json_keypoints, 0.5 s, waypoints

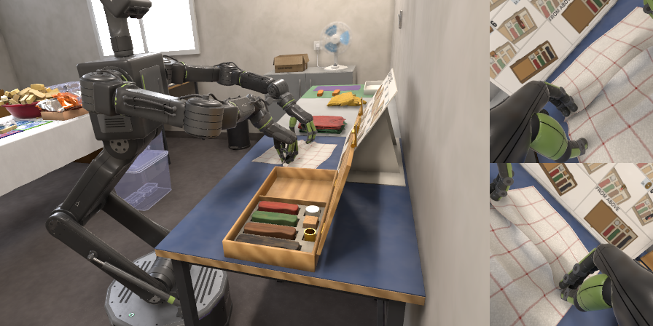R 528 -1 16, 2 3 -100, 100 -3 2, 0, tips 15 38 125, 24 48 125, 6 52 126, -10 43 56, -22 42 51. L 585 202 16, 1 -1 -100, -88 48 -2, 42, tips 17 -18 125, 24 -75 125, 6 -76 125, -10 -40 66, -21 -39 59. Base. Camera 563 -1076 446, -15 91 -37, 99 13 -9
{"right": {"points": [526.0, -4.7, 136.2, 518.1, -0.3, 16.1, 538.1, -0.8, 16.4], "thumb": [14.6, 37.6, 125.4], "index": [24.3, 48.5, 125.2], "middle": [6.1, 51.9, 126.0], "ring": [-10.0, 42.7, 55.7], "little": [-21.7, 41.7, 50.6]}, "left": {"points": [583.9, 203.9, 135.7, 558.0, 217.2, 15.2, 612.9, 187.5, 16.3], "thumb": [16.5, -18.0, 124.6], "index": [23.7, -75.2, 125.0], "middle": [6.4, -75.5, 125.2], "ring": [-9.6, -39.9, 65.8], "little": [-20.9, -39.3, 59.2]}, "base": [0.0, 0.0, 0.000]}

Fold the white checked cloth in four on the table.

{"right": {"points": [526.3, -4.9, 133.3, 518.2, -0.7, 13.3, 538.2, -1.2, 13.6], "thumb": [17.4, 60.1, 116.7], "index": [21.2, 40.6, 122.0], "middle": [5.3, 41.9, 121.0], "ring": [-10.2, 42.9, 55.3], "little": [-21.3, 41.7, 50.6]}, "left": {"points": [583.8, 206.5, 131.6, 558.6, 219.7, 11.2, 612.0, 190.8, 12.1], "thumb": [13.3, -19.9, 124.3], "index": [23.7, -73.1, 125.0], "middle": [6.4, -73.1, 125.1], "ring": [-9.7, -40.1, 65.2], "little": [-21.3, -39.5, 58.7]}, "base": [0.1, -0.2, 0.000]}
